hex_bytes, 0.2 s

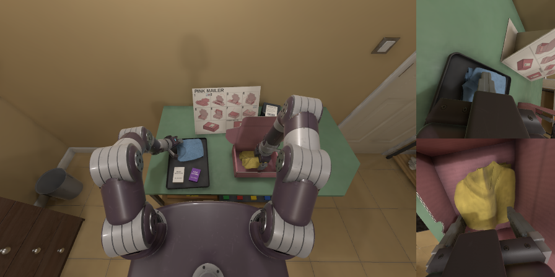R 290 804 423, 3 99 10, -1 -10 99, 94. L -174 821 563, 44 66 62, 77 -62 12, 0. Base. Head 0 54. Camera 1604, 0 81 58, 100 0 0

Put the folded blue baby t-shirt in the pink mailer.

80D7FC69289382E801000800800800800800800FFF800800800800800
